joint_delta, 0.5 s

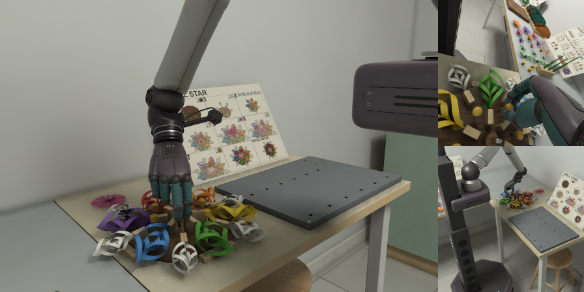R joints -25 70 -6 77 -141 -64 25, 440 234 55, 0 0 -100, -86 50 0, 8, tips 16 35 124, 24 58 125, 6 58 124, -10 43 56, -22 42 51. Torso joints 836. Base. Camera -92 581 339, 74 -62 -24, -65 -76 -3

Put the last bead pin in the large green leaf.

R501512500492502503497492t502513496i499493497m500494497r500500500l501500500 B500500500
